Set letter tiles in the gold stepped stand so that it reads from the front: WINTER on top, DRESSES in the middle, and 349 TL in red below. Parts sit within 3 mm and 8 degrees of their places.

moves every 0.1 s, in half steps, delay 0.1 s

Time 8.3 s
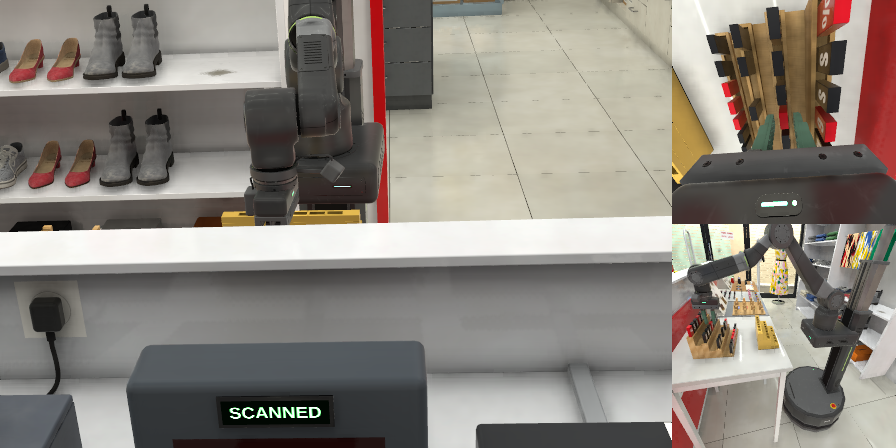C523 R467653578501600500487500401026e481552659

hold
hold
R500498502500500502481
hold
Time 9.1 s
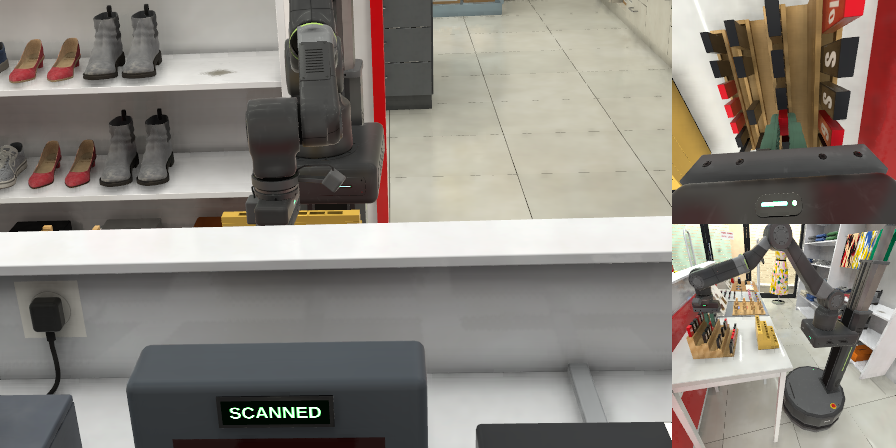C523 R467656578500600500487500401011e481553659

R500496502
R500480504
R502462510
R509452534
R515454560
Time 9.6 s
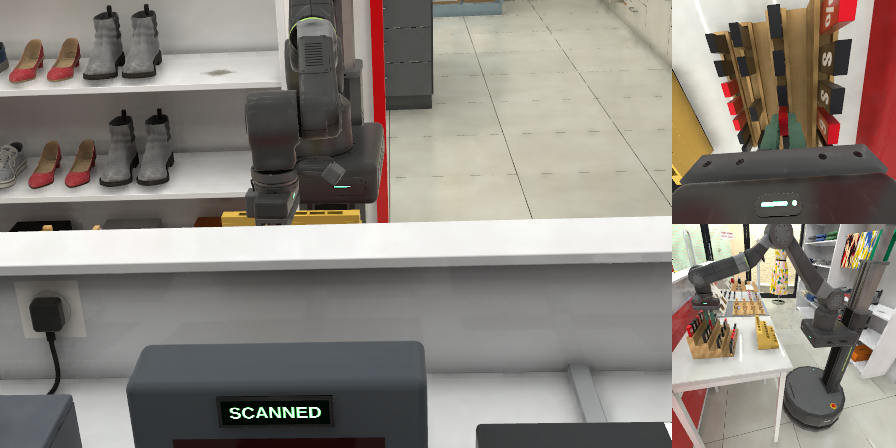C523 R467652579500600500487500401011e481550660

R520460582500498500500
R524470599
R528478607
R528484607502498500500
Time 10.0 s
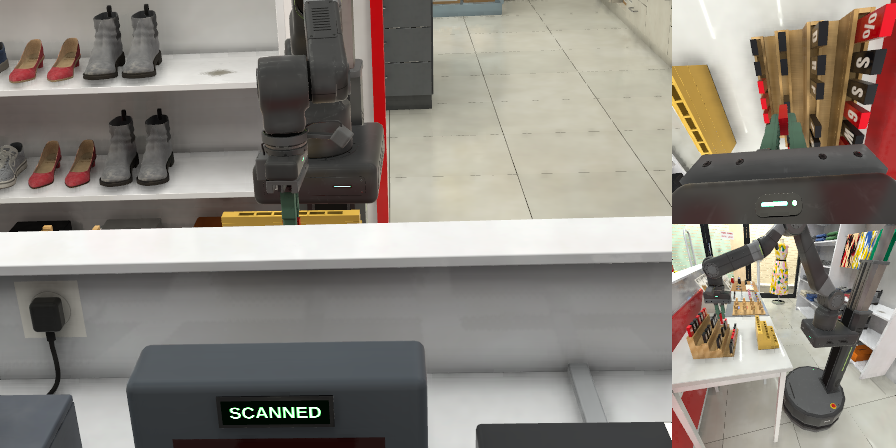C523 R471644595500600500487500401011e483537674

R526490607
R528494609
R528500609
R528504609500498500500
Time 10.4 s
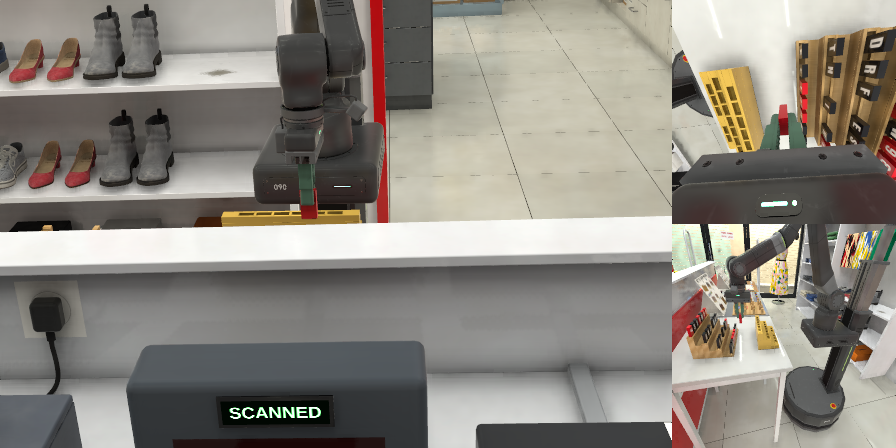C523 R478642618500600500488500401011e486525690

R526510607
R526516607
R526526603502498498500
R524536599
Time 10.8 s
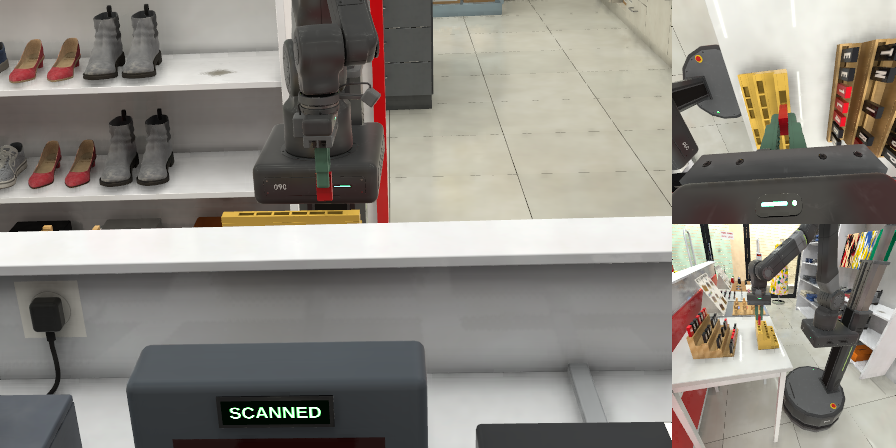C523 R484644641500600500489500401011e488518705

R520552584500498500500
R517564566
R511566538
R504562516
